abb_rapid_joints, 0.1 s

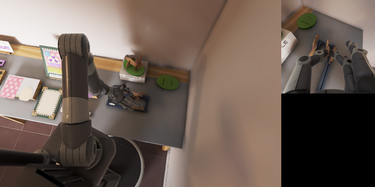R joints -28 60 2 124 104 -58 100, 471 3 141, 34 -66 -67, -82 -56 14, 0, tips 0 -12 174, 30 67 187, 0 7 177, -30 67 187. Torso joints 956. Base. Camera 114 -244 1308, 33 17 -93, 46 -89 0
MoveAbsJ [-28.2,59.9,1.9,123.9,104.3,-57.8,100.0], vmax, fine, tool0;
g_MoveTo 0.0;
Set_thumb [0.0,-12.2,174.4];
Set_index [30.3,67.0,187.4];
Set_middle [0.0,7.2,177.2];
Set_ring [-30.3,67.1,187.4];
Set_torso [955.9];
Set_base [0.0,0.0,0.0];

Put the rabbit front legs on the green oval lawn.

MoveAbsJ [-23.8,58.9,-1.5,125.8,88.2,-55.4,99.3], vmax, fine, tool0;
Set_thumb [0.0,9.0,163.5];
Set_index [30.3,66.7,187.4];
Set_middle [0.0,-26.9,156.0];
Set_ring [-30.3,66.7,187.4];
Set_torso [954.8];
